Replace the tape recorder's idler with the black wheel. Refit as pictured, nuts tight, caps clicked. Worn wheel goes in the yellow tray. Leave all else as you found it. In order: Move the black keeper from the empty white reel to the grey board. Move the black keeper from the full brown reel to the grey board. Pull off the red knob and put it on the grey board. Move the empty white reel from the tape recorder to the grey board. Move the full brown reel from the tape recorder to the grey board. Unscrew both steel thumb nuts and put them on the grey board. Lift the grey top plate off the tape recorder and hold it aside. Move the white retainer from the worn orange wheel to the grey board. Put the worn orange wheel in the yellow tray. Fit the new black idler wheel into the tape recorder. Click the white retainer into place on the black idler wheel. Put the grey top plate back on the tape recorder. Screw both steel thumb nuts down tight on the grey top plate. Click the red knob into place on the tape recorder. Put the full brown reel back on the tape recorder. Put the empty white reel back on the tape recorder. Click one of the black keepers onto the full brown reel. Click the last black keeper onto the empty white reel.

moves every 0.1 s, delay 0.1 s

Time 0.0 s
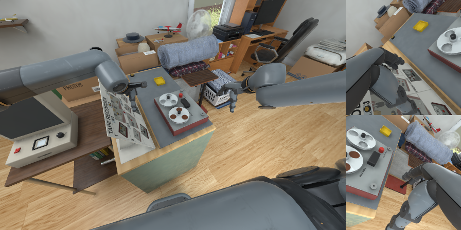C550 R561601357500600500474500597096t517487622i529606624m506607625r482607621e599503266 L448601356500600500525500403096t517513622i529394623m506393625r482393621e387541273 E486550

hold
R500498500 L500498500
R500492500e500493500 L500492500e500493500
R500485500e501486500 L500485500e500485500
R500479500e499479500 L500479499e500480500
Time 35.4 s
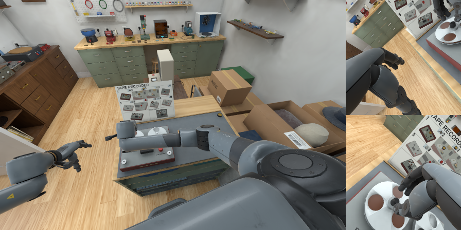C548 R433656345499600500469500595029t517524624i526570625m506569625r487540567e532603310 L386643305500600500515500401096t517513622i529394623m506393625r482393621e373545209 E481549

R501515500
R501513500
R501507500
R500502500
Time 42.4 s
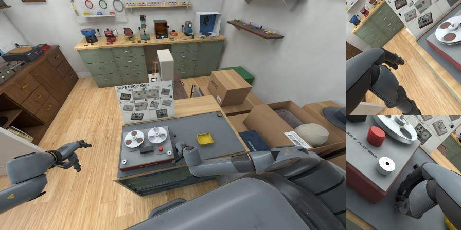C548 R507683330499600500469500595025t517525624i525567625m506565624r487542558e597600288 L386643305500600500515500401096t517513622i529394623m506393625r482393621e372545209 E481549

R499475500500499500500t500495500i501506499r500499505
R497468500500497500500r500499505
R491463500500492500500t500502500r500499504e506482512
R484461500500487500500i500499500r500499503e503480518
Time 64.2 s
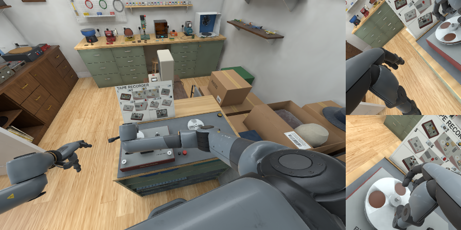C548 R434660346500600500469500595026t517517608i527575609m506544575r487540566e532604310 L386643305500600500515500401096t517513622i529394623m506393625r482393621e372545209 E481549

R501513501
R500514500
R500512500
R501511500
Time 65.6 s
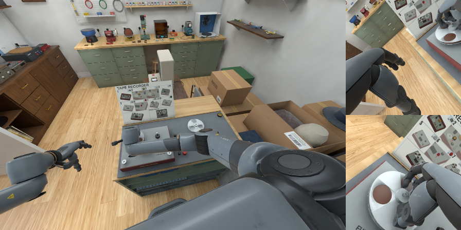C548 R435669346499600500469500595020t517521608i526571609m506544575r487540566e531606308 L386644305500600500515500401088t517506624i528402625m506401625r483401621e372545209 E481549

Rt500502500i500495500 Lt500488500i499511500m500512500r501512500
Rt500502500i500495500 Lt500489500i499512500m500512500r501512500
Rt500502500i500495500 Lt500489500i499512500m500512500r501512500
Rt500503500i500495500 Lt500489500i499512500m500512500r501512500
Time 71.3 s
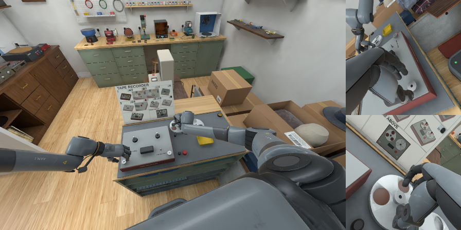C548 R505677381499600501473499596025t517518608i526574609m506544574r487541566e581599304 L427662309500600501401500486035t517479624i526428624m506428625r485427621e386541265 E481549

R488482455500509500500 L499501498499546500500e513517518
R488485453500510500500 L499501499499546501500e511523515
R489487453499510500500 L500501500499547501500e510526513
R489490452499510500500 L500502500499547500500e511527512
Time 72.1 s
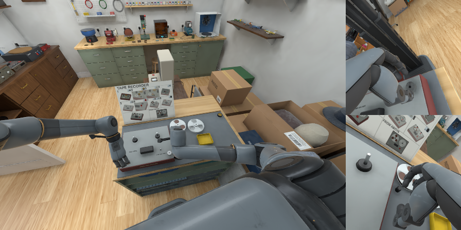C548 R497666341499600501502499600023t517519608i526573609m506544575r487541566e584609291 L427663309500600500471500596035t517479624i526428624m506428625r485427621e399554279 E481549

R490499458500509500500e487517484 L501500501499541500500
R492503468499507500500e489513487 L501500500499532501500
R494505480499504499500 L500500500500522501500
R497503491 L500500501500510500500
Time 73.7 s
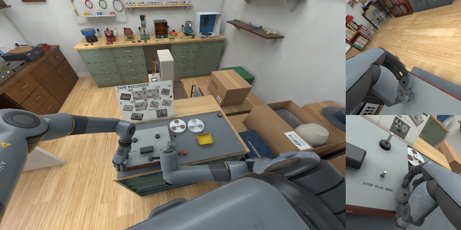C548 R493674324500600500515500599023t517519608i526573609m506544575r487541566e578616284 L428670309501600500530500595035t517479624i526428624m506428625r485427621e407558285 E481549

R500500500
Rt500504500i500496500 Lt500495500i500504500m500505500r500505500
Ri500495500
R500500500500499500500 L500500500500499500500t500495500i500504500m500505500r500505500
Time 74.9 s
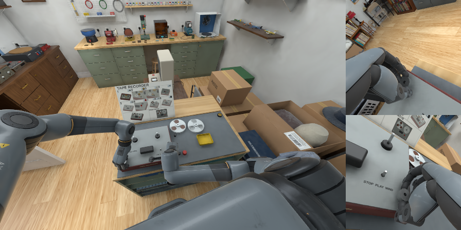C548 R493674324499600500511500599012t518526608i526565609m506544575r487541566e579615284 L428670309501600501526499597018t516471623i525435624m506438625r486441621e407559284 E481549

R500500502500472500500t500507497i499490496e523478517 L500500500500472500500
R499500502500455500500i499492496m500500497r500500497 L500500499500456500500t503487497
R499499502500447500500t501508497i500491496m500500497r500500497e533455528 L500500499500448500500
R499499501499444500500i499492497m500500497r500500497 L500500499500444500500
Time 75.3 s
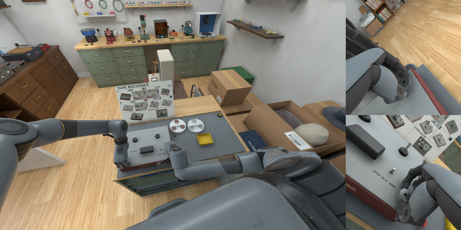C548 R492674324500600501454499589010t517527607i525562608m506544571r487541563e590602293 L428670309500600500468500595017t516470623i525435625m506438624r486441621e399562278 E481549

R498499501499443500500m500500497e514451535 L500500499500443499500
R498499500499447501500m500500497r500500497 L499500499501447499500
R499499500499456501500 L499500499501456499500
R499499500499463501500m500500497r500501497 L500500499500463499500e480495474
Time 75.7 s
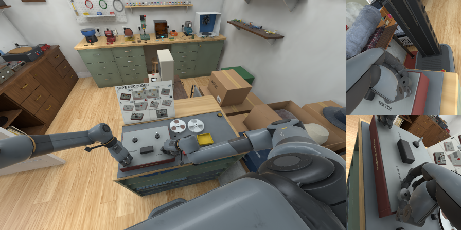C548 R491674324500600501405500531009t517528607i525563609m506544567r487541559e592582309 L427670309500600500411500545017t516470623i525435625m506438624r486441621e386563265 E481549

R498500499499465501500 L500500499500466500500
R498500499499467500500i499491496m500500497r500501498 L500500498501467500500
R498499499499468500500 L501500498501468500500
R498499499500469500500 L501500499500469499500
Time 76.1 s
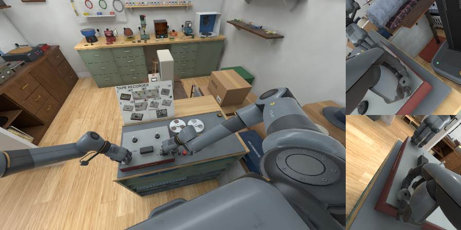C548 R490674324498600500402498480009t516528607i525562609m506544564r487542557e575562326 L427670309499600500400499495017t516470623i525435625m506438624r486441621e379561254 E481549

R499499501500475499500m500501499r500501499e446465521 L500500499501475499500
R500499501500487498500 L500500498501488500500
L501500499
L501501499500500500500
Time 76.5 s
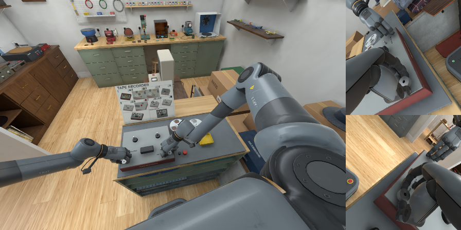C548 R491674324500600500409500458010t517528607i525563609m506545563r486543556e562553331 L427670309500600500404500473017t516469623i525435625m506437625r486441621e377561250 E481549

L501500499
R499500500500491500500 L501500499500491500500t503489497
R498500499500473500500t501505498i499492496 L502501499500473500500t503490497
R498499499500458500500e444488506 L502501499500458500500i499507498
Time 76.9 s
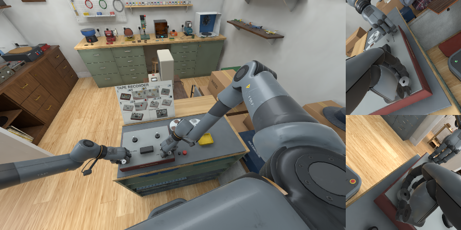C548 R490674324499600500418499442010t517528607i525563609m506545563r486543556e552550333 L427670309500600500411500455017t516470623i525436625m506438624r486441621e375560246 E481549

R498499498500449500500e451500501 L501500499500450500500t503490497i500505498m500502499
R498500498500445499500i499493497e459510498 L501501499501445500500e496503486
R499500497500443499500e468517497 L502500499501444501500t503490498e497516481
R500500497500443499500t501505498e476522496 L502500500501444500500t503491498
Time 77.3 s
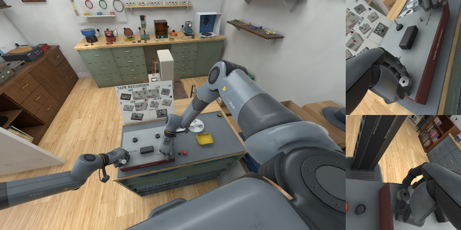C548 R490674323498600500486499401010t517527608i525563609m506545563r486543556e535554332 L427670309500600501471501404017t516471623i525436624m506439624r486441621e373563237 E481549

R500500497500443499500e481524495 L501500499499443500500
R501500498500443498500e484523494 L502500499500443501500
R501500498501444499500e480515494 L502500500500444501500
R501501499501448499500 L502500500500448501500
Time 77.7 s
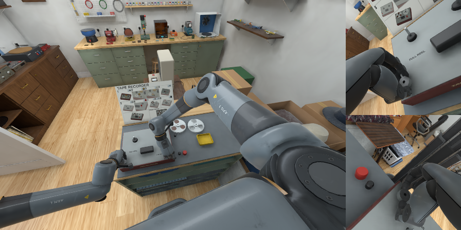C548 R491674322499600499565500424010t517527608i525563609m506545563r486543556e528562330 L427670309501600500553499415017t517470623i525435624m506438624r486441621e377576240 E481549

R500500499501467499500 L502500499500467501500
R499500500501488499500
hold
L501500500500500501500
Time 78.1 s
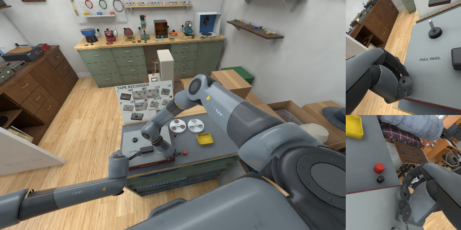C548 R491674322500600500585500447010t517527608i525563609m506545563r486543556e522561328 L427670309500600500575500434017t517470623i525434624m506437624r486441621e381583243 E481549

hold
hold
R499500500t501504499i499495498 Lt501494499i500505499
R499500500500501500500t501501499i500498499 L501500500500501500500t500498500i500502500m500501500
R499500500500502500500t500499500i500501500 L501500500500502500500t500501500i500499500m500499500r500499500
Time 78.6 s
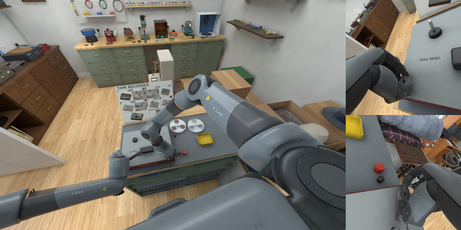C548 R491674322501600500584500446010t517527608i525563609m506545563r486543556e522561328 L427670309500600500575500434018t517470623i525434624m506437624r486441621e381583243 E481549

R500500500500505501500t500498500i500501500 L500500501500505500500t500501500i500499500m500499500r500498500
R499500500500523501500t500497500i500501500 L500500501500523500500t500502500i500498500m500498500r500497500
R499500501500544500500t500497500i500502500 L500499501500543500500t500503500i500498500m500497500r500497500e484471485
R500500502500553500500t500495500i501507500m500500502r500499502 L500499500500553500500t500507500i501494500m500493500r499493500
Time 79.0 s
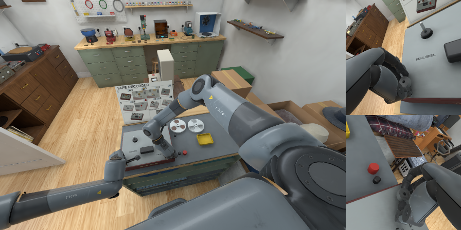C548 R491674322500600501560500420014t517525608i526566610m506545563r486543556e529563330 L428670309499600500548500412023t517472624i525432625m506434625r486438621e377576240 E481549

R500500502499555501500i501508499m500499506r500499505 L499500500500556500500t500508500m500492500r499489500e487467485
R500500502499556501500m500498507r500497507 L498500500500557499500t500506500i500497500m500494500
R500500502500557500500i500501500m500499507r500498507 L498499499500556499500t500503500
R501500502500557500500i500499500m500500506r500499505 L499499500500556499500
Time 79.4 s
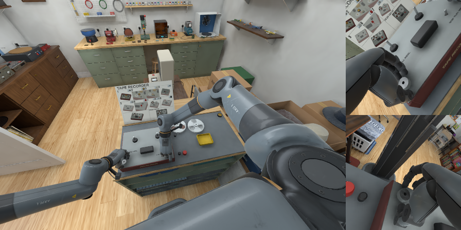C548 R490674323501600500480500402021t517521608i526573609m506543570r487540563e549565332 L428670309499600501465500406036t517479624i526427625m506427625r485428621e373564236 E481549

R501500502500556501500r500500504 L499500501499556499500
R502500502500556502500 L499500501499557500500e509491532
R502500501500557501500 L498500501500556500500t500499500
R502500500500557501500m500500501 L498500500499556500500
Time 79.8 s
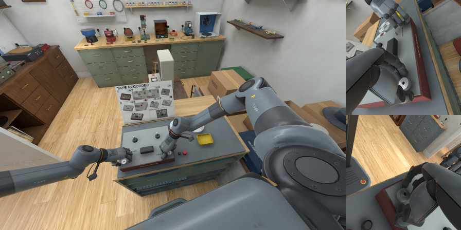C548 R490674324501600499413500452021t517521608i526572609m506544574r487540567e570564328 L427670309500600502406500466036t517480624i526427625m506427625r485427621e376560247 E481549

R502500499501556501500 L499500501499556500500
R503500499501556501500 L499500502499556500500
R503499499501556501500 L500499502499557501500
R503500499500557500500 L501499502499557501500e534501542
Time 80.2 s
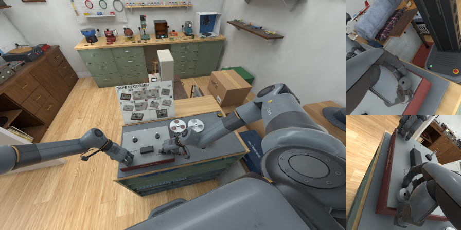C548 R492674325500600499406500534021t517521608i526572609m506543575r487540567e582568322 L428670309501600501413500549035t517479624i526427625m506427625r485427621e386563265 E481549

R502500498500557500500 L501500502499556501500
R501500497501556500500e492536492 L500500502500556501500
R501499496502556500500 L500500501500556501500
R500499496501556499500e475542492 L501500500500556501500
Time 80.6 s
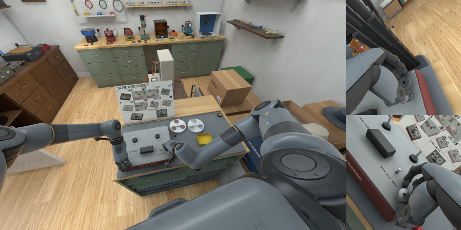C548 R492674324498600499465500594021t517521608i526572609m506543575r487540567e580583317 L428670309501600501480499598035t517479624i526427625m506427625r485427621e400561279 E481549

R500500496501552499500e472540491 L501499501500553501500
R500500497501532499500e481526493 L501499501500533501500
R500500497501512499500 L501500501
L501500501500502500500
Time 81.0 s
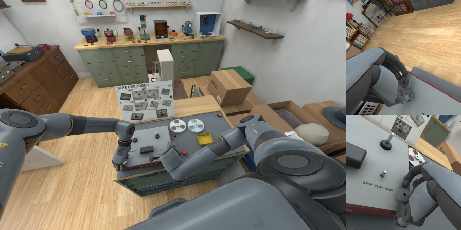C548 R493674323499600500515500599021t517521608i526572609m506543575r487540567e572594314 L428670309501600501530499595035t517479624i526427625m506427625r485427621e407558284 E481549

hold
hold
hold
hold
R500499500500499500500t500505500i499495500 L500500500500499500500t500495500i500505500m500505500r500505500
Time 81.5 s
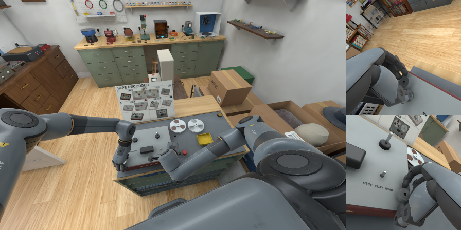C548 R493674323499600500515500599021t517521608i526572609m506543575r487540567e572594314 L428670309501600501530499595035t517479624i526427625m506427625r485427621e407558284 E481549

hold
R499500500500499500500i499495500 L500500499499499500500m500505500r500505500
R499500500499498500500i499495500 L500500499500498500500t500496500i500505500m500505500r500505500
R500500500t500501500i499495500 Lt500496500i500505500m500505500r500505500
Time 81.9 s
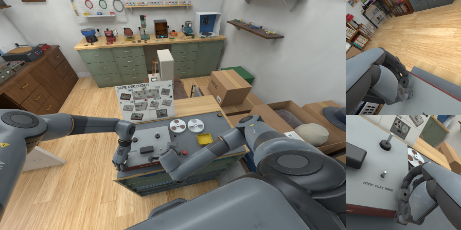C548 R492674323499600500513500599013t517525608i526566609m506543575r487540567e572593315 L428670309501600500528499596024t517474624i525433625m506433625r486433621e407558284 E481549

R501500500500499500500t500502500i499495500 L500499500500499500500m500505500r500505500
Rt500503500i500500499 Lt500501500m500505500r500505500
R500500500500495500500t500500499i500498499 L500500500500495500500t500499500i500501500m500501500r500505500
R500500500500477500500t501502498i500496498m500500498r500500498 L500500500500477500500t500495499i500503499m500501499
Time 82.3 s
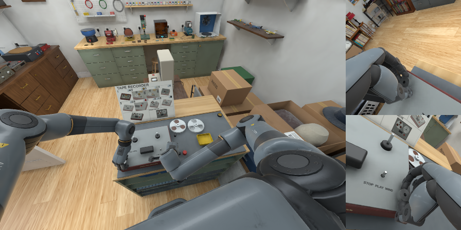C548 R493674323499600500509500600011t517527608i526564609m506543575r487540567e573593315 L428670309501600500525500597021t517473624i525435625m506437625r486440621e406559284 E481549

R500500502500458500500t501503498i500494498m500500497r500500497e520467509 L500500501500458500500t501490498i500505499m500501499
R499500502500448500500 L500500500500449500500m500502499
R498499501500445501500m500500497r500500497e520459508 L500500500500445500500m500503499e471505477
R498499501499444501500t500504499i500495498m500500497r500500497 L500500499501444499500t501491498i499506498
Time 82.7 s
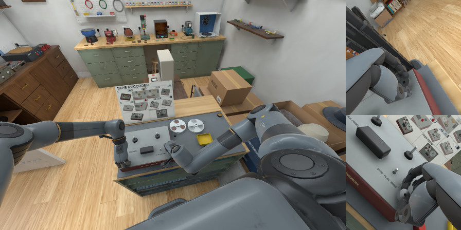C548 R492674324500600500441500581010t517527607i525562609m506544572r487540564e581577319 L428670309500600500453500588018t517471624i525436625m506437625r486441621e396562276 E481549

R498499501499443500500m500500497 L500500499501445499500
R498499500500442501500m500500497r500500497e494472511 L500500499500444500500t501492498m500502499
R498500500499443501500m500500497 L500500499500444500500t502491497
R498500500499443500500m500500497r500500497 L500500499501444499500t502490497
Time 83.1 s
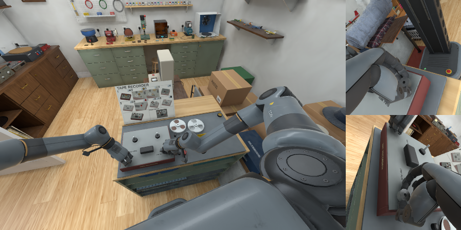C548 R491674324500600500400500508009t517528607i525562609m506544568r487540560e580566323 L428670309499600500402499522018t516471623i525436624m506437624r486441621e383562260 E481549

R498499499499443500500 L500500499501445499500
R498499499499443499500m500500497r500501498 L500500499501445500500
R499500499500443499500 L501500499501444500500
R499500498500444500500 L501500499501444500500
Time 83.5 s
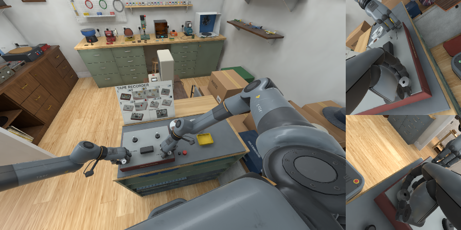C548 R491674324499600500429500429009t517528607i525563609m506544565r487541558e565564329 L427670309500600500420500440017t516470623i525436624m506437624r486441621e375560243 E481549

R499500498499444499500m500501499r500501499e447501510 L501500499501445500500
R500500498500443499500 L501500499501445501500
R500500498500443499500 L501499500501445501500
R500500498500443499500 L501499500501444501500
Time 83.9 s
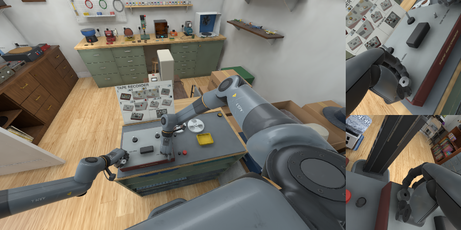C548 R491673323499600500507500400010t517528607i525563609m506545564r487542557e543564332 L427669309501600500492500400017t516470623i525436625m506437624r486441621e374566236 E481549

R501500498500443499500 L502500500501444501500e511533511
R501500499501443499500 L502500500500444501500
R501500499501447499500 L501499500500449502500e519534520
R500499500500467499500 L502499499500469502500
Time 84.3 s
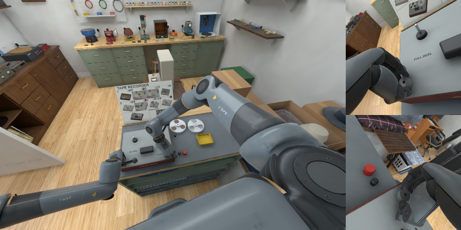C548 R491674322499600500579500438010t517528607i525563609m506545564r487542557e526562329 L427669309501600500569500428018t517470623i525436625m506437624r486441621e379580242 E481549

R499499500500488499500 L501500499500489501500
R499500500
hold
Rt501502499i500496498r500501500 Lt501494499i500506499
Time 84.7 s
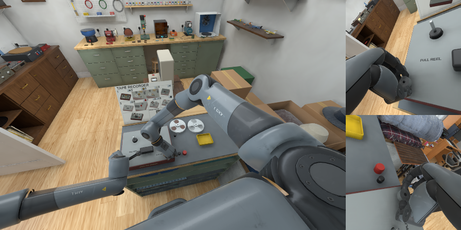C548 R491674322500600500585500447010t517528607i525563609m506545564r487542557e523561328 L427670308500600500576500435017t517470623i525435625m506437624r486441621e381583243 E481549

Rt500501500i500498500 Lt500498500i500502500m500501500
R499500500500501500500t500499500i500501500r500499500 L500500500500502500500t500501500i500499500m500499500r500499500
Rt500498500i500501500r500499500 L500500500500503500500t500501500m500498500r500498500
R499500499500505500500t500497500i500502500 L500500500500506500500t500502500i500498500m500498500r500497500
R499500500500524500500t500497500i500502500 L500500500500524500500t500502500i500498500m500497500r500497500
